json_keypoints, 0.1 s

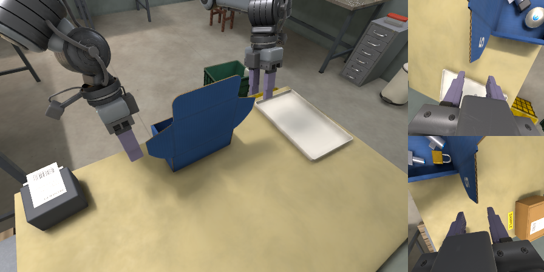R 661 -181 175, 33 8 -94, 94 4 34, 44. L 641 209 175, 34 -6 -94, -94 -3 -34, 44. Base. Camera 977 -201 555, -54 36 -76, 51 86 4
{"right": {"points": [621.1, -191.0, 287.8, 630.9, -182.5, 164.2, 691.4, -180.2, 185.9]}, "left": {"points": [599.9, 216.0, 287.7, 610.6, 208.0, 164.1, 671.1, 210.1, 186.0]}, "base": [0.0, 0.0, 0.000]}

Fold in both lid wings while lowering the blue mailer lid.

{"right": {"points": [621.1, -190.3, 288.3, 630.9, -181.7, 164.7, 691.4, -179.2, 186.4]}, "left": {"points": [604.9, 213.6, 287.7, 615.8, 205.4, 164.2, 676.2, 207.7, 186.2]}, "base": [0.0, 0.2, 0.000]}
